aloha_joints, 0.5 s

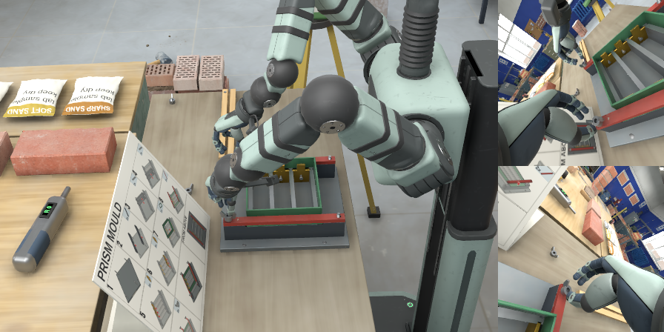R joints 144 -2 42 124 50 2 42, 452 -92 108, -1 0 -100, 93 -36 -1, 21, tips 12 23 104, 20 56 105, 5 56 105, -8 33 54. L joints 145 21 12 118 -12 -15 -68, 451 116 110, 0 -1 -100, -39 92 -1, 21, tips 13 -23 104, 20 -57 105, 5 -56 105, -8 -34 54. Torso joints 721. Base. Camera 346 1166 1065, 4 -78 -63, -100 -1 -5
[2.527, 0.372, 0.203, 2.062, -0.205, -0.270, -1.184, 0.26, 0.013, -0.023, 0.104, 0.020, -0.057, 0.105, 0.005, -0.056, 0.105, -0.008, -0.034, 0.054, 2.511, -0.036, 0.733, 2.171, 0.879, 0.041, 0.736, 0.26, 0.012, 0.023, 0.104, 0.020, 0.056, 0.105, 0.005, 0.056, 0.105, -0.008, 0.033, 0.054, 0.721, 0.000, 0.000, 0.000]

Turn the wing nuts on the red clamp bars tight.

[2.609, 0.173, 0.445, 2.301, 0.364, 0.281, -0.013, 0.27, 0.013, -0.022, 0.104, 0.020, -0.057, 0.106, 0.005, -0.056, 0.104, -0.008, -0.034, 0.055, 2.547, 0.320, 0.410, 2.211, 0.145, 0.125, -0.613, 0.28, 0.013, 0.022, 0.105, 0.020, 0.056, 0.105, 0.005, 0.056, 0.105, -0.008, 0.034, 0.055, 0.722, 0.000, 0.000, 0.000]
